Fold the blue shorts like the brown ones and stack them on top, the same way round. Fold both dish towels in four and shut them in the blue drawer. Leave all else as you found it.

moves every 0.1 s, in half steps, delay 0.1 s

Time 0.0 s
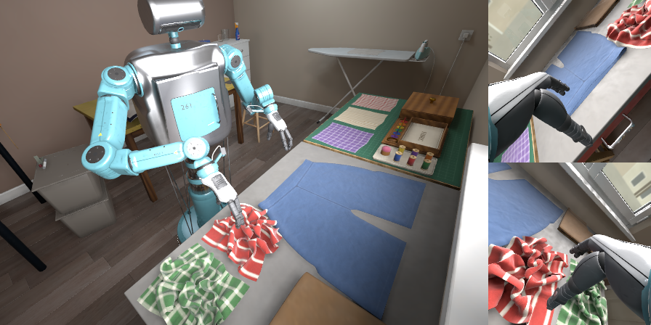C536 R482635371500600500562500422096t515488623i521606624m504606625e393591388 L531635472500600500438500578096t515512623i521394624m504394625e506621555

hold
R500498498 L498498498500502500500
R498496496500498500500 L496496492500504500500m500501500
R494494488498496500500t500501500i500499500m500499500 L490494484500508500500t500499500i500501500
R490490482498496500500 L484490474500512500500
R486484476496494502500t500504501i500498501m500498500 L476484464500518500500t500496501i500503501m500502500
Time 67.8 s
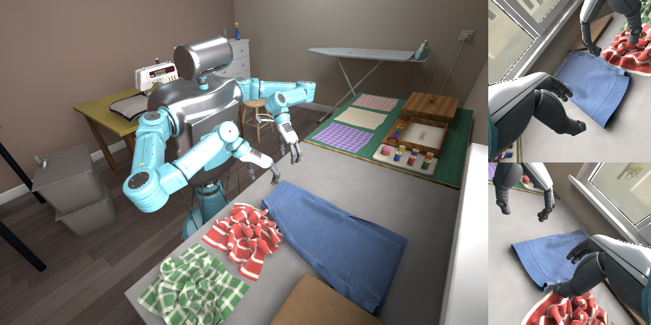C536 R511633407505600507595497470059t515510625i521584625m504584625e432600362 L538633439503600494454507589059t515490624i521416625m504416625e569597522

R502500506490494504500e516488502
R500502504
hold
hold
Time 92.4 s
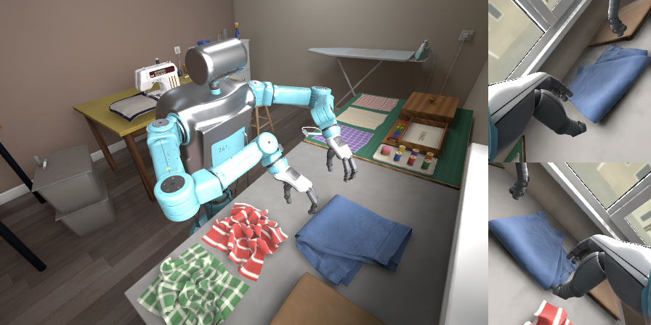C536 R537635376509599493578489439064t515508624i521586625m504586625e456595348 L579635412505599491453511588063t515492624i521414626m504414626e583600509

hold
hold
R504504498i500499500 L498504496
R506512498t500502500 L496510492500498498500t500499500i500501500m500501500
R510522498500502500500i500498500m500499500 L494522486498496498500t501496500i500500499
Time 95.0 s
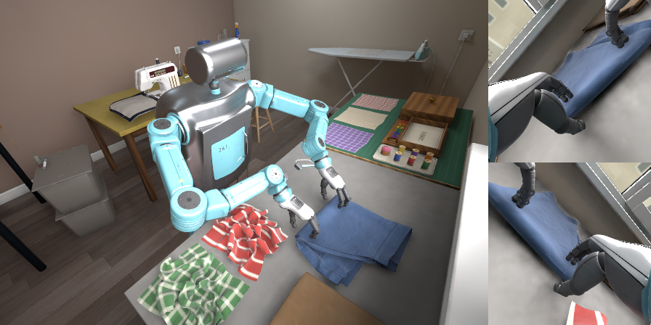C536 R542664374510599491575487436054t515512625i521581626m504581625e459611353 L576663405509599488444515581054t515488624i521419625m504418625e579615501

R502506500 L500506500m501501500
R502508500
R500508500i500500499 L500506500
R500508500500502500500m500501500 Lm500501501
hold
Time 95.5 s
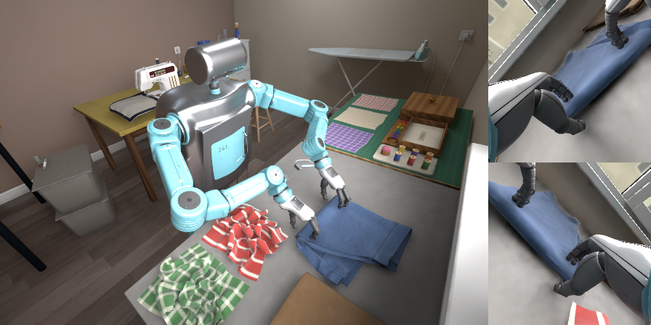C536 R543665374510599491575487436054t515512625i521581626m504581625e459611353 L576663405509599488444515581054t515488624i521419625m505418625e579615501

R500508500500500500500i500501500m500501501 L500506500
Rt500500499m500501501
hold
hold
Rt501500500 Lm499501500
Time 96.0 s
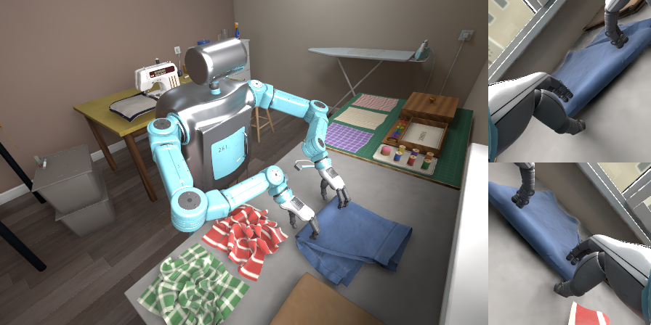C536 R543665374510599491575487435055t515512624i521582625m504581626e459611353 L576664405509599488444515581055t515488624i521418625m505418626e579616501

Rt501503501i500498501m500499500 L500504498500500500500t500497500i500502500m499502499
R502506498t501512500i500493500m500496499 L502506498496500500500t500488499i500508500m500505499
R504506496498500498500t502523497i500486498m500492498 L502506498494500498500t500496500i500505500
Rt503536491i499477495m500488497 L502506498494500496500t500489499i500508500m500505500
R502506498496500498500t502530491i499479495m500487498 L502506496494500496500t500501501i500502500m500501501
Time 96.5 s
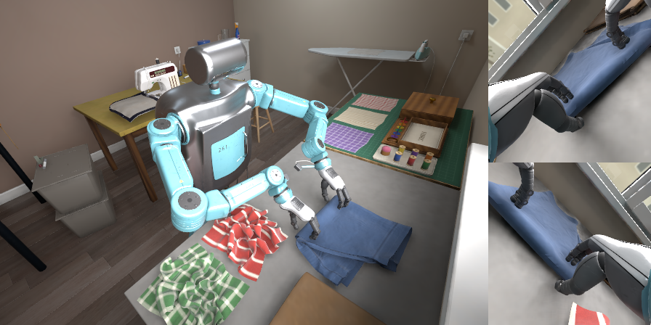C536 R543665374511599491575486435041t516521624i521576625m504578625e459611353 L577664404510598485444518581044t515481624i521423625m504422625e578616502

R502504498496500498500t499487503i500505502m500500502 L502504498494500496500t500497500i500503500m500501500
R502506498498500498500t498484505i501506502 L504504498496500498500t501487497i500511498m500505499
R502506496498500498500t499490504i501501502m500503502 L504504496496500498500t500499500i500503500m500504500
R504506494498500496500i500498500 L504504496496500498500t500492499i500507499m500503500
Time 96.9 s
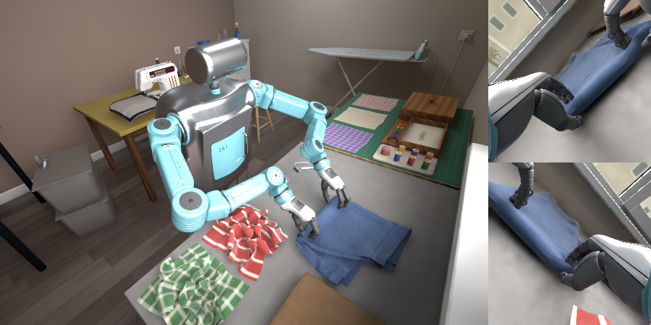C536 R544665373513599489575483436027t516529623i521570625m504571625e459612353 L577664404513597481444523580036t515477624i521427625m504424625e578618503

R502508496498500498500t499500500i500499500m500499500 L502506498496500496500t501480494i499515496m500507498
R502506496496500498500 L504506496494500496500t504464485i499525491m500513496
R504506496496500496500t500505499i500497500m500499500 L504506496494500496500t504465484i499525491m500513496
R504508496496500496500t501518496i500489498m500495499 L504506498494500496500t503475488i500522492m500511498
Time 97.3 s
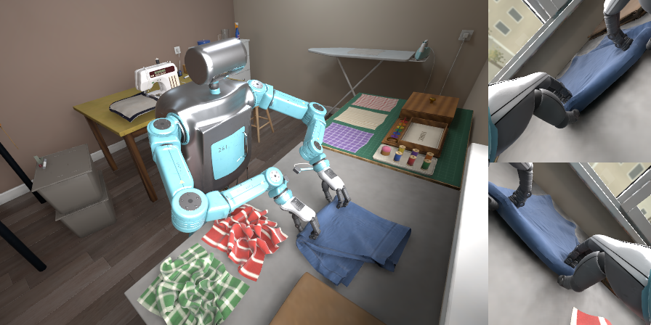C536 R544665373515598487574480436028t515527624i521568625m504570625e459612353 L578664403515596477445527579012t516461620i520435624m504432623e577619504

R502508494496500494500t503531489i499481494m500491497 L504506498492498494500t503477489i500523492m500510498
R502504496494500494500t504536483i499476490m500488496 L504506498492498494500t503476488i499524491m500510497
R502504496494500494500t504531484i499478490m500489496 L504508498492500494500t503475487i498524490m500511496
R504506496492500494500i500479491 L504510500492500494500t503474487i498525490m501512496
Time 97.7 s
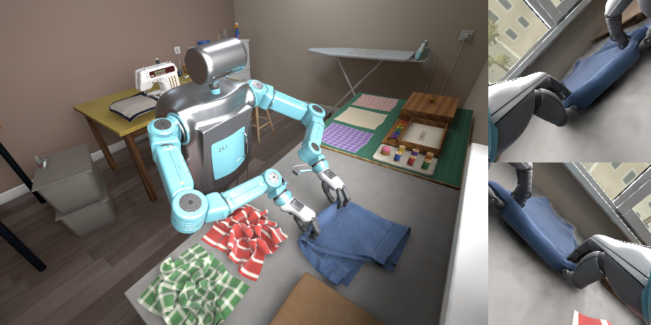C536 R545665372519597484573475437005t516542620i520561624m504564623e458614353 L578664402519594472446534577007t517458620i522437624m504435624e576621505

R502506494492500492500i501478491m500491497 L504508500492500494500i500526490m501512496
R502506496492500492500t504526486i501477491 L502508500494500496500t502474486
R500506496494500494500t504527485i499476490m501490497 Lt502473485i498527488m500513495
R502506498t503528485m501490497 L504508502t504472485
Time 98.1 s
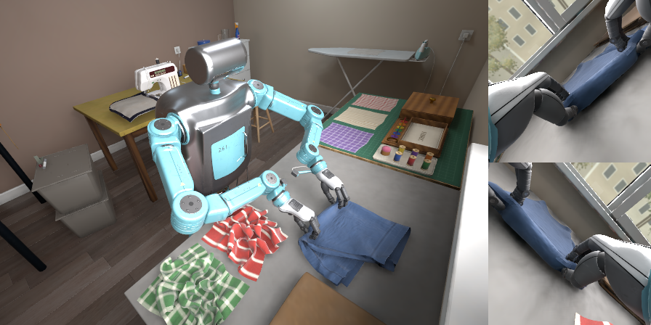C536 R546665371525594478572467439003t518543620i524560624m504562623e458615354 L578664401523591466448541575005t516458620i516437624m504438624e575624506

Rt502529484i495477489m501489496
R500506496500502500500i501475489 Li503527488
Rt505530483 Lm501512495
R500508496500500500500m500489496 Li502528488
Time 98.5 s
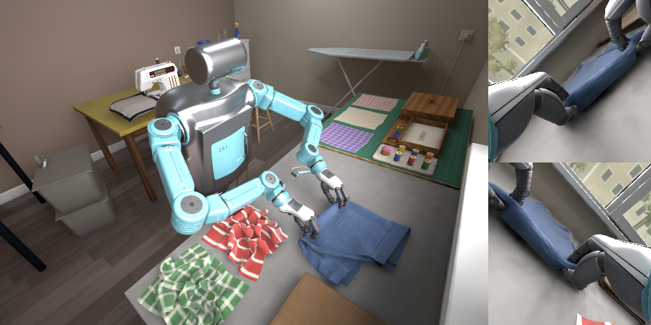C536 R546666371526594477571465439003t516543621i520560624m505561624e458616354 L578664401523591465448542575005t517458620i518437625m504438624e575624507

hold
Rt504531483i499475488
R500508498m500489495 Lt502471484
hold
Ri498474488m500488495
hold
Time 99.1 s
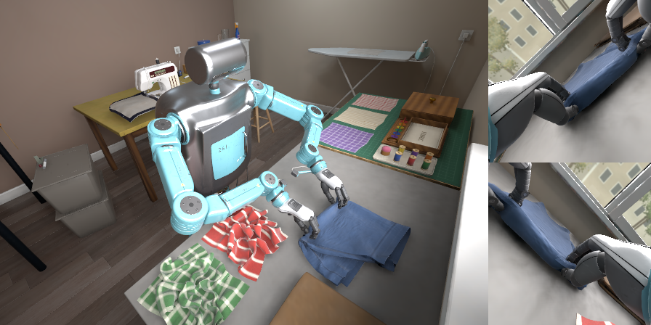C536 R546666371527593477571464439003t517543622i522559625m505561624e458616354 L579664401523591465448542575005t518458621i519437625m505438624e575624507

Rt504531482
R500506498t504532482
R500508498i498474487
hold
Ri498473487m499487494
L502508500
hold
Rt504533481
R500506496 L502506500
R500502496 L502502500502498500500
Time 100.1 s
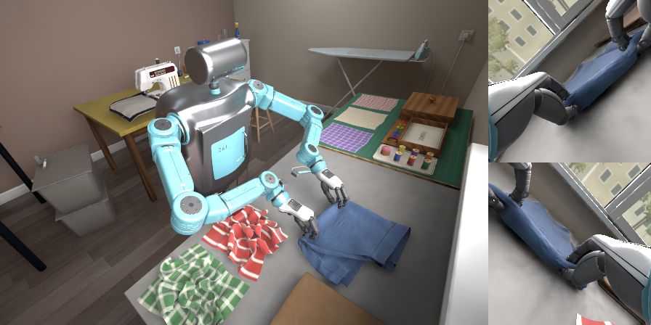C536 R546665371527593477571465439002t516543622i521559625m503560624e458616354 L579664401523591465448542575005t518458621i519437625m505438624e575624507

R500492496496500500500 L502494500502498498500
R500480498494500498500 L502482498500498496500
R502466498492500498500 L504470498500496494500m499512495
R504456496490500496500 L504458498500496494500
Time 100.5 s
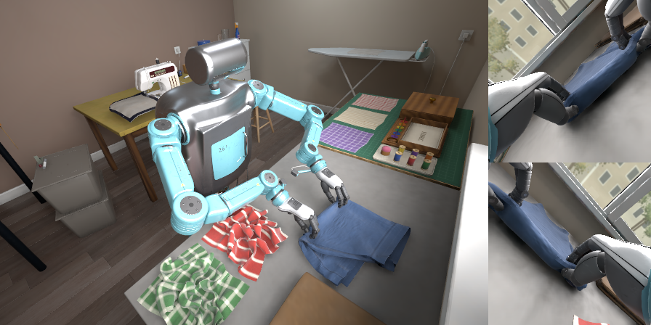C536 R546663371527593475571463440002t516543622i521560625m503560624e458615354 L579662401525591466448542574005t518458621i520438625m505439624e576623506

R504450496488500494500e508476496 L504452496498496492500t502470484m500512495
R506448496488500494500 L506452496498496492500i500528487
R508448496488500496500 L506450494498496492500t502470483
R508448494490498494500 L508450494496498492500t502470483i500529487m500513494e508478492
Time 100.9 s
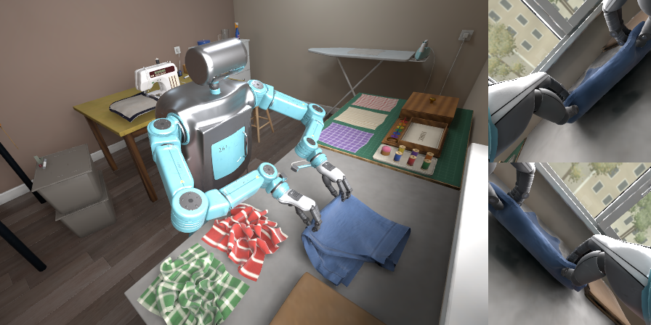C536 R547653370531590468569456443002t516543622i521560625m503560624e459611353 L580653401531589466448545573004t519458621i520437625m505439625e577621505

R510448490492498494500 L510450492494498492500e508478494
R512448488494498494500 L510450492494498494500e508482494
R516450488494498494500 L514448490492498494500t502469482e506484492
R518452486492498492500 L516450488492498492500i500530486e506484492
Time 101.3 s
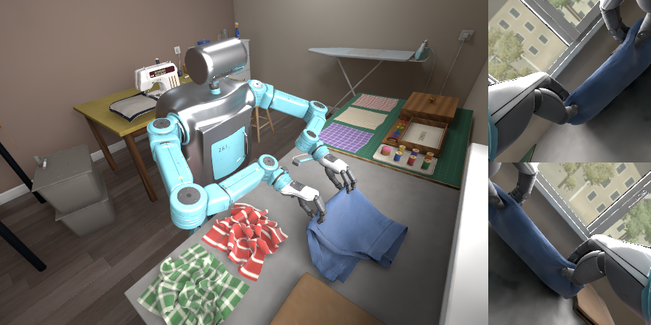C536 R550642368535586463568450447002t516543622i521560625m503560625e460606352 L582642399536586464450550570004t519458621i520438626m504440625e578616503

R518452484492498492500 L518450486492496492500
R520452482492498492500i499472486 L518452486492496492500
R520454480492498492500e502474498 L518452484492498492500
R522454482492498492500 L518454484492498492500
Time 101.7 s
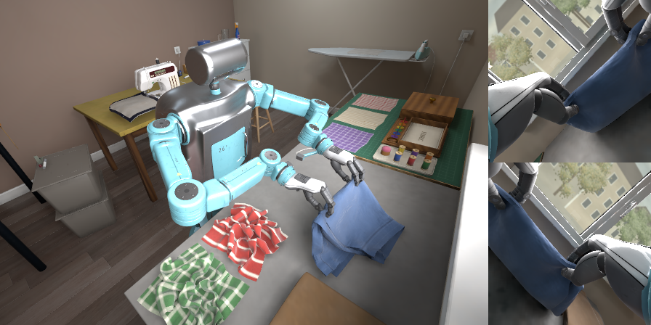C536 R554631364540582459566443451002t516543622i521560625m503560625e460602351 L586631396541582460451557566004t519458621i520438626m504439625e579613501

R522456482492498492500 L520454484492498492500
R522458480492496492500 L520458484492498492500
R524458478492496492500 L522460482492496492500
R526458478492498490500 L522460482492496490500
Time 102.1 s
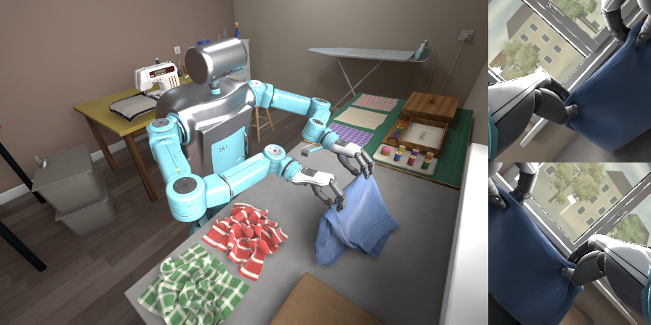C536 R559622360545577455563437455002t516543622i520560625m503560625e461598351 L590622392546577456454563562004t519458621i520438626m504439625e580610498

R526460478492498490500 L522460480492496490500e502484486
R528462476492496492500 L524460480490498490500
R528462474490496492500e504482500 L526460478490498490500
R528462474490498490500e508484502 L526462478492496492500
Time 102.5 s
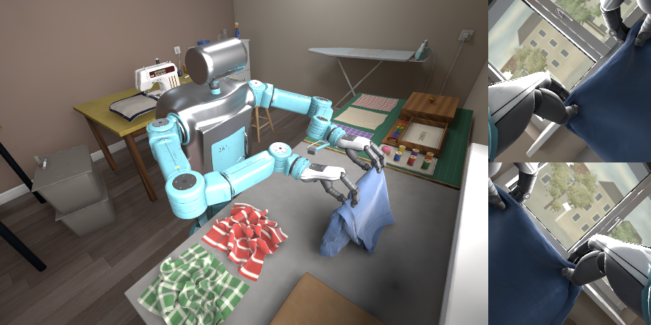C536 R565613355551572452560431460002t516543622i520560625m503560625e462595351 L595613388552571453457570557004t519458621i520438626m504439625e580608495

R530464474492498490500e508488504 L526464478492496492500
R530464474492496492500 L526466478492498490500
R530464474492496492500 L526466478492498492500
R530468474494496492500 L528466476492496492500
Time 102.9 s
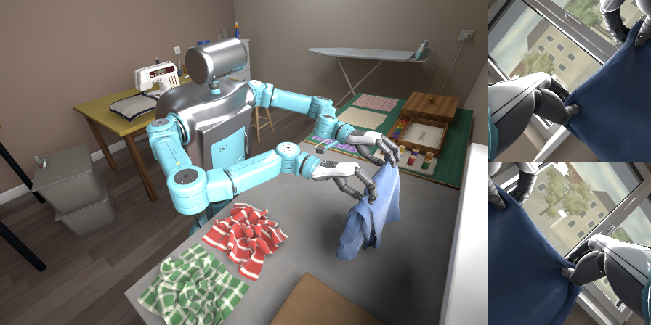C536 R572605349556565449557425466002t516543622i520560625m503560625e463592352 L601605383557565450460575552004t519458621i520438626m504439625e579605491

R532470472494498492500 L530468476494496492500
R532470472494498492500 L530470476494498494500
R530474476496498494500 L526474478494498494500m500513494
R524478478496498494500e512488506 L522478482496498494500
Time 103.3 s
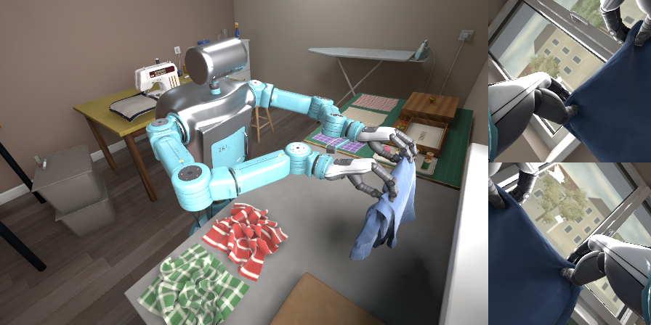C536 R579598344560560447553420471002t516543622i520560625m503560625e466591353 L608598377561560448463579548004t519458621i520438626m504439625e578604486

R518484484496498496500 L516484486496498496500
R512488490 L512488492e498490492
R506494496498498498500 L506494496498500498500
L500496498
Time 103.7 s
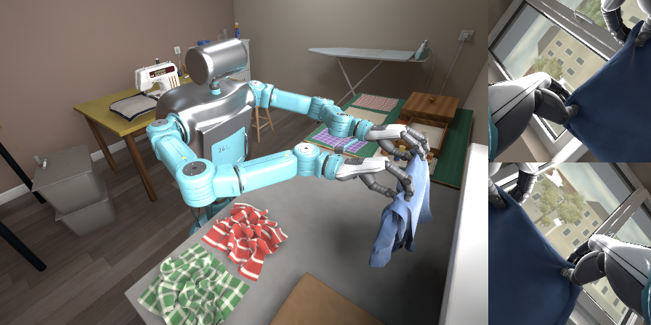C536 R583595340562557447552419473002t516543622i520560625m503560625e469589355 L612595374563557448464581546004t519458621i520438626m503440625e578602483

hold
Rm502487494
hold
hold
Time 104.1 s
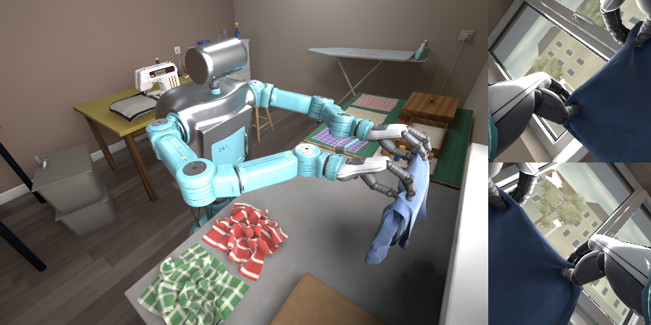C536 R583594340563556447551418474002t516543622i520560625m503560625e469589355 L612594374563557447465582546004t519458621i520438626m503440625e578602483

hold
L500500502
hold
hold
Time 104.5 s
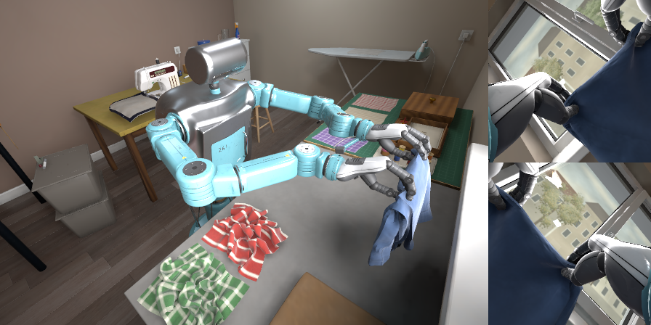C536 R583594340563556447551418474002t517543622i520560625m505560625e469589355 L612594374563557447465582546004t519458621i520438626m503440625e578602483

hold
hold
hold
hold
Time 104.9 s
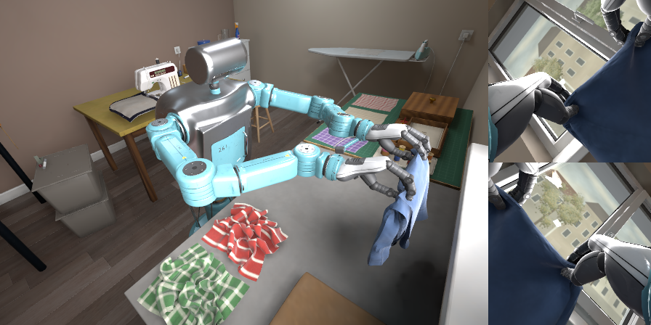C536 R583594340563556447551418474002t517543622i520560625m505560625e469589355 L612594374563557447465582546004t519458621i520438626m503440625e578602483

hold
hold
hold
hold
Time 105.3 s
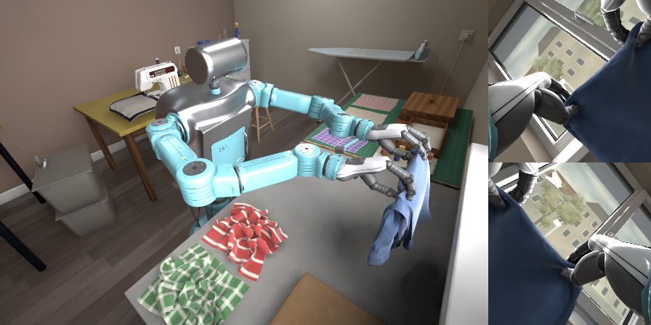C536 R583594340563556447551418474002t517543622i520560625m505560625e469589355 L612594374563557447465582546004t519458621i520438626m503440625e578602483

hold
hold
hold
hold
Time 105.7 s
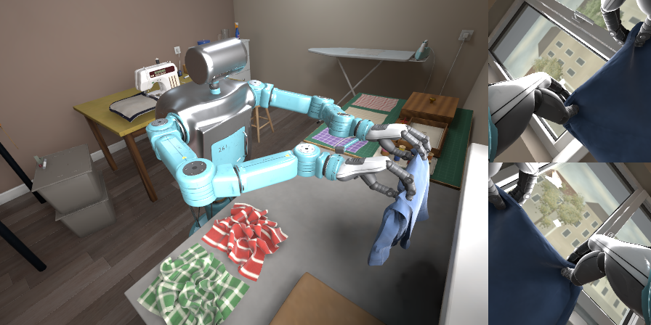C536 R583594340563556447551418474002t517543622i520560625m505560625e469589355 L612594374563557447465582546004t519458621i520438626m503440625e578602483

hold
hold
hold
B500497500
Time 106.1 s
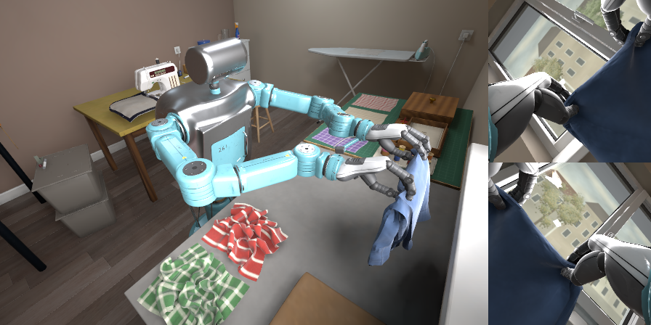C536 R583594340563556447551418474002t517543622i520560625m505560625e469589355 L612594374563557447465582546004t519458621i520438626m503440625e578602483

B500489500
B500479500
B501468500
L496498498 B502459500
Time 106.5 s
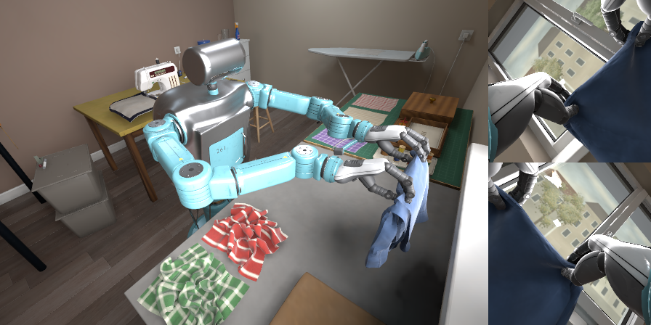C536 R581594337563556447551418474002t517543622i520560625m505560625e466589351 L609594371563557447465582546004t519458621i520438626m503440625e575602480

B502451501
B502444501
B502439501
B502436500
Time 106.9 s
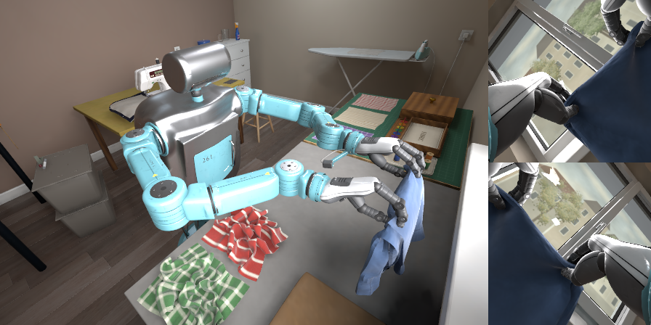C536 R568594321563556447551418474002t517543622i520560625m505560625e453589335 L596594355563557447465582546004t519458621i520438626m503440625e561602463

B503434500
B503434501
B502437501
B502441501
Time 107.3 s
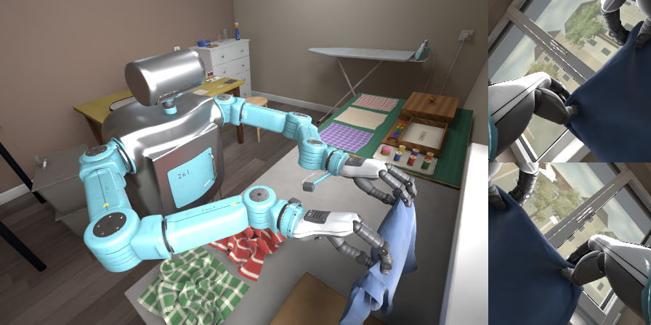C536 R549594298564556447551418474002t517543622i520560625m505560625e435589312 L578594332564557448465582546004t519458621i520438626m503440625e543602441

R500498502 B502446500
B502452500
B502461500
B501470501
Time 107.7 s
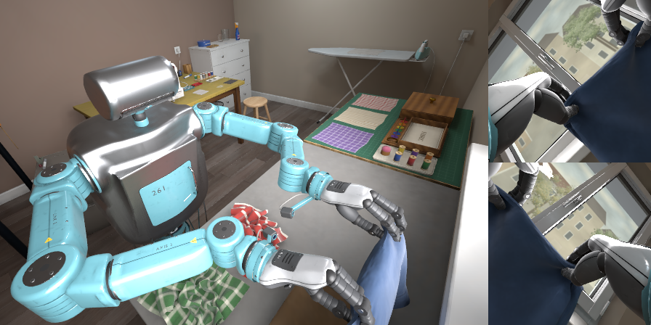C536 R534595279564556447551418474002t517543622i520560625m505560625e419589293 L562594313564557448465582546004t519458621i520438626m503440625e528602422

B500480501
B500491500
hold
hold
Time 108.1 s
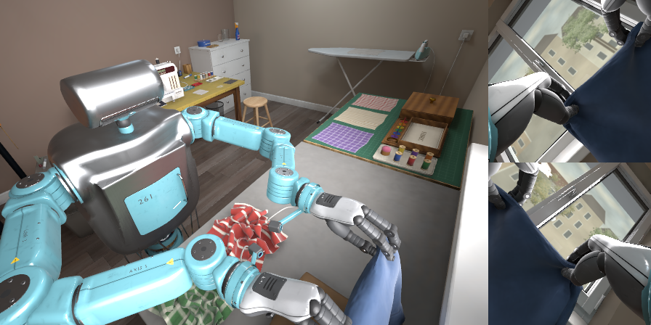C536 R528594271564556448551418474002t517543622i520560625m505560625e414589286 L556594306564557448465582546004t519458621i520438626m503440625e522602415

hold
hold
hold
hold
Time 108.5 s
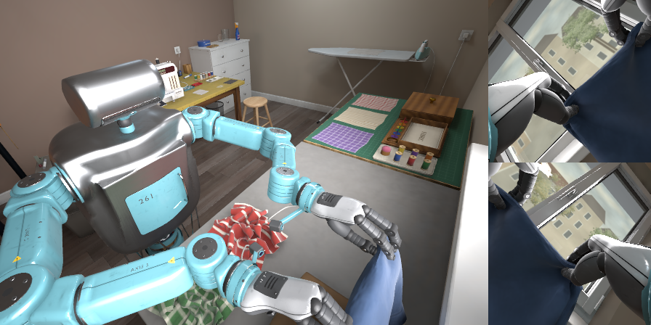C536 R529594272564556447551418474002t517543622i520560625m505560625e414589286 L557594306564557448465582545004t519458621i520438626m503440625e522602415

hold
hold
hold
hold
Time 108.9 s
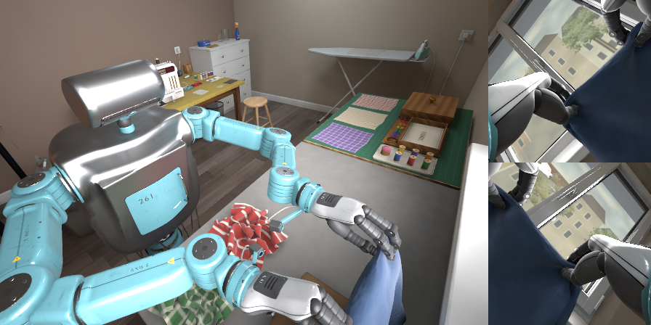C536 R529594272564556447551418474002t517543622i520560625m505560625e414589286 L557594306564557448465582545004t519458621i520438626m503440625e522602415

hold
hold
hold
hold
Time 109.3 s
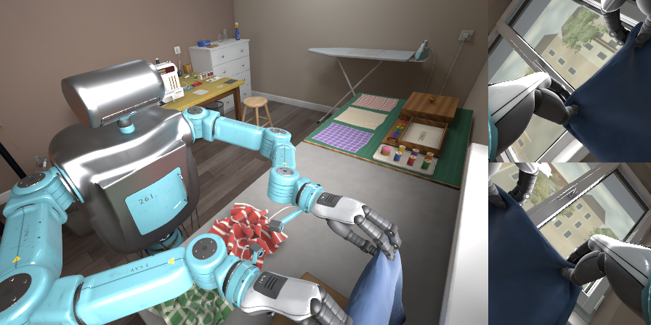C536 R529594272564556447551418474002t517543622i520560625m505560625e414589286 L557594306564557448465582545004t519458621i520438626m503440625e522602415

hold
hold
hold
R504500496 L504500496
R510500490 L510500490
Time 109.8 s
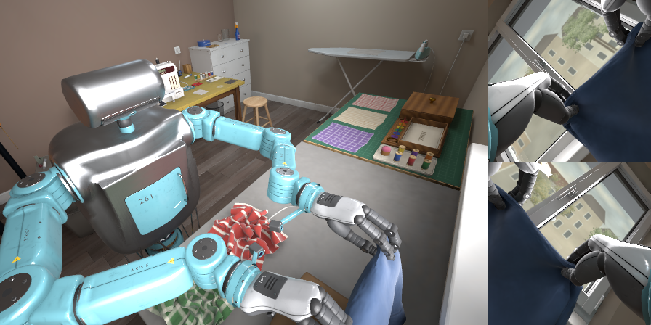C536 R529594272564556447551418474002t517543622i520560625m505560625e414589286 L557594306564557448465582545004t519458621i520438626m503440625e522602415

R520500482 L520498482
R528500476498500498500 L528498476498500498500
R536500468 L536500468
R540500464 L542502462498500498500
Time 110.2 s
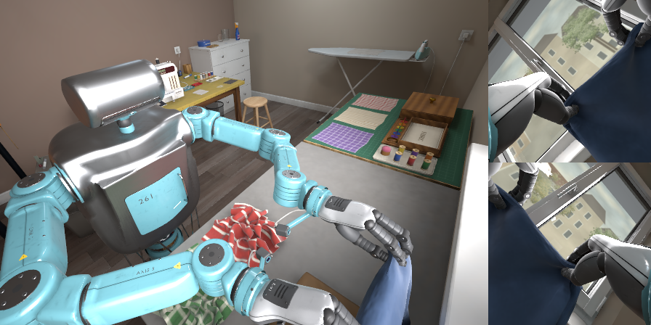C536 R533595268564556447551418474002t517543622i520560625m505560625e417590288 L561594303564556448465582545004t519458621i520438626m503440625e521601412

R538498464498500498500 L540500462498500498500
R534500468498500496500 L536500468498500498500
R528502474 L530502474498500496500
R524502480498500498500 L524502478
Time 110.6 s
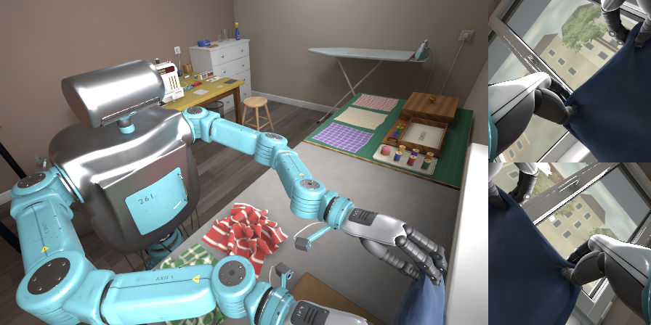C536 R541595261564555447550417475002t517543622i520560625m505560625e424591294 L569595295564555447466583545004t519458621i520438626m503440625e516600403

R516502486 L516504484496500498500
R510506490498500498500 L508506492
R504518496 L504520498
R500532500e502514504 L502532500e498512500
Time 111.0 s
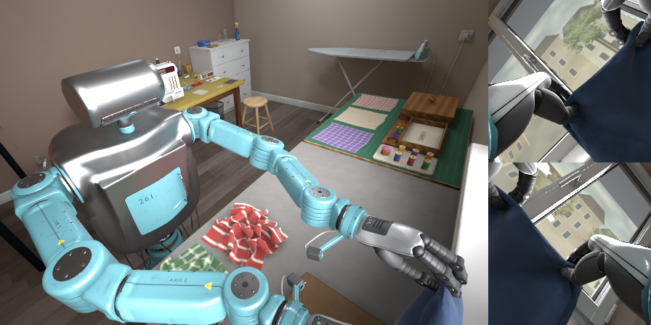C536 R545596257565554446549416476002t517543622i520560625m505560625e429592299 L573596291565553446467584543004t519458621i520438626m503440625e513599398

R498540500e500516500 L498540500e498516502
R494542502 L496542504
R486540510 L488540512
R478532518502502500500 L478532518500500500500
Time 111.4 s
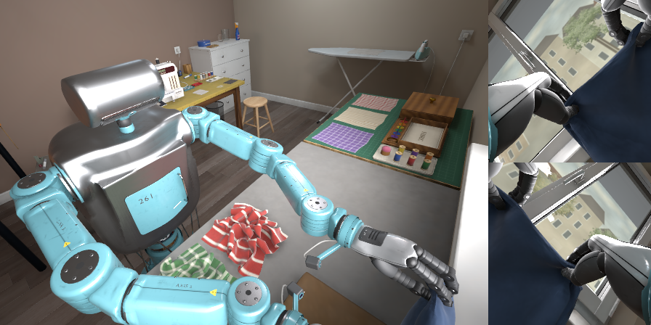C536 R544604257565553446549416476002t517543622i520560625m505560625e429596300 L573604292565553446467584543004t519458621i520438626m503440625e513603398

R472528524502500502500 L472528524502500502500
R472528524502500502500 L472528524
R472530522502500502500 L472528524502498502500
R474528522502500504500 L474528522502498504500
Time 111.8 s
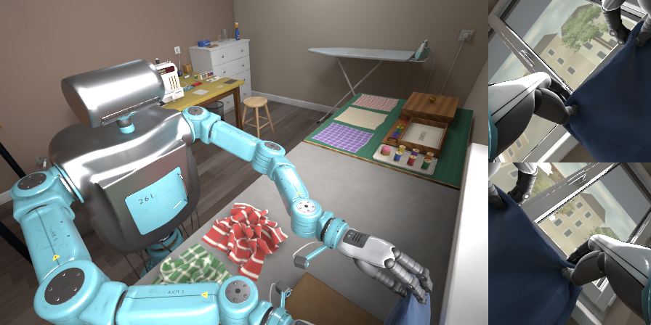C536 R539611262564555447549417475002t517543622i520560625m505560625e423600294 L568610296564555446466583544004t519458621i520438626m503440625e515609405

R472526522502500504500e476504482 L474526522502500504500
R472526522502500504500 L474526522504500504500
R474524522504500504500 L472526522
R474526522504500504500 L474526522502500504500e508512526
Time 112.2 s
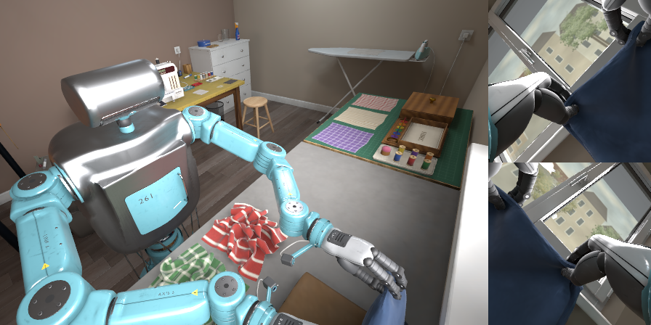C536 R533616267563557447551418473002t517543622i520560625m505560625e418602290 L562616301563557448464581546004t519458621i520438626m503440625e517613410

R474526522 L474528524502500504500
R474528522502500504500 L474526522504500504500
R474526522504500504500 L474526522
R474526522504500504500 L474526522504500504500
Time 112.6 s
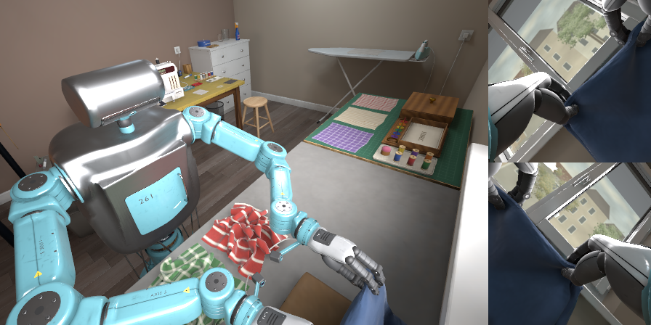C536 R528622271561560449553420471002t517543622i520560625m505560625e413605288 L556622306561560449462579547004t519458621i520438626m503440625e518616415

R474528522504500506500 L476528520504500506500
R476528520504500506500e486502492 L476530520504500506500
R476530520506500506500 L476530520506500506500
R476530520506500506500 L476530520506500506500
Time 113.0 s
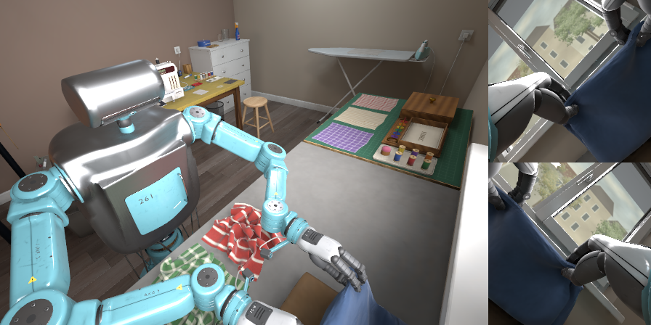C536 R522628276559564451556423469002t517543622i520560625m505560625e410607286 L551628310559564451459577550004t519458621i520438626m503440625e518620420

R476530520506500508500 L476528520506500506500e502504514
R478530520506500508500 L476530520506500506500t502468482
R478530518506500506500 L478530520504498506500
R478532518506500506500 L478532518506498508500
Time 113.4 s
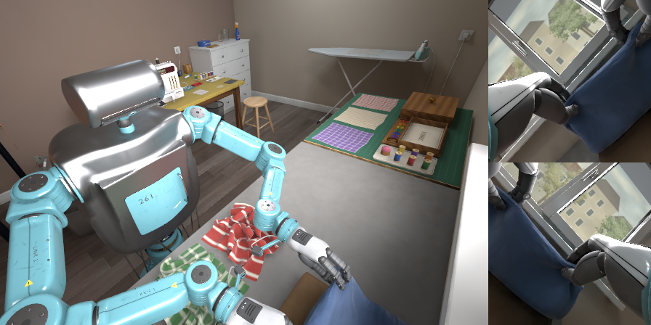C536 R517635280556569453560428466002t517543622i520560625m505560625e407609285 L545635315556568453456572553004t519458622i520438626m503440625e518621423

R478532518506500508500 L478530518506500508500
R478530518506500508500 L478532518506500508500i499530486m502513494
R478530518506500508500e492502498 L478532518508500508500
R480530518506500510500 L480530516508500508500m501513494
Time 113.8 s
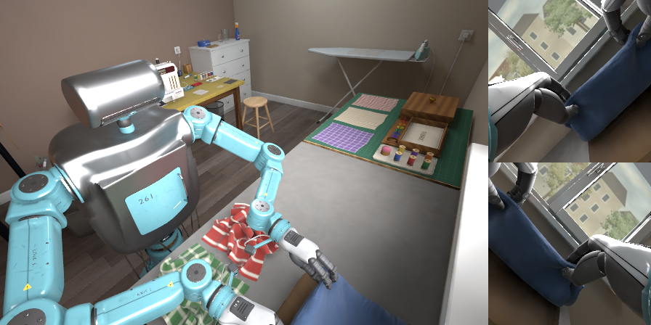C536 R512642284552573457564433463002t517543622i520560625m505560625e405612285 L540642319552573457452568556004t519458622i520438626m504440625e517624426

R484526514506500508500 L484526514506500508500
R486522512506500506500 L488522512504500506500
R490514506504500504500 L492514508504500504500
R494508504 L494510504
